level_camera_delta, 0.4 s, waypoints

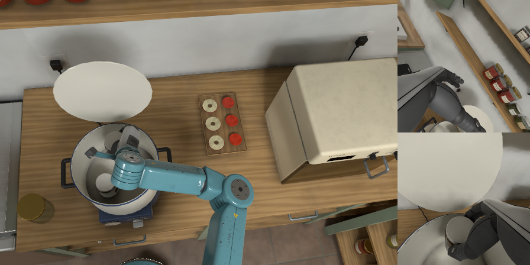R -167 940 346, -50 85 16, 44 10 89, 58, tips 15 11 124, 21 83 126, 4 85 125. L -385 534 184, 59 20 79, 78 -42 -47, 96, tips 15 12 123, 21 -106 124, 4 -106 125. Camera 1240, 7 92 38, 100 -8 0

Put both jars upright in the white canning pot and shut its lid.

R500577499500500500485t502520498i499486498m500492499 L500500500
